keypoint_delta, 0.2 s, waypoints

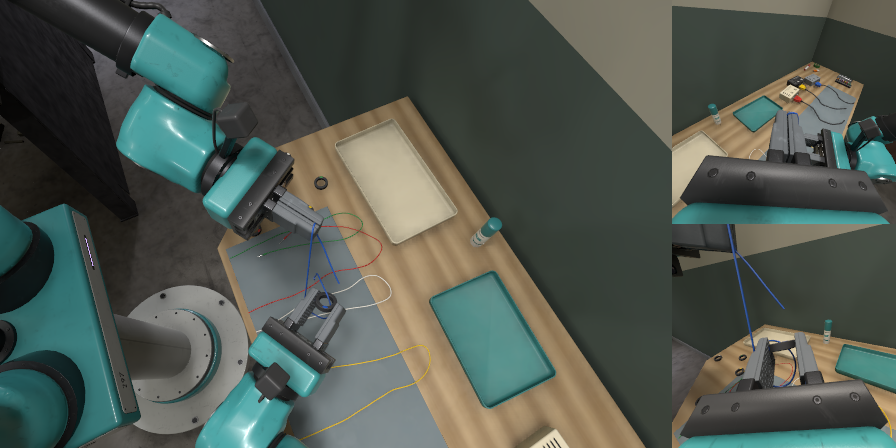R -19 497 81, 56 -10 82, 82 -9 -56, 28. L -33 376 150, 85 17 -50, -51 0 -86, 0. Camera 686, -1 93 37, 100 1 0

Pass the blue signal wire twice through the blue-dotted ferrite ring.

R500502500522498484477503515 L512490483500498500500498500
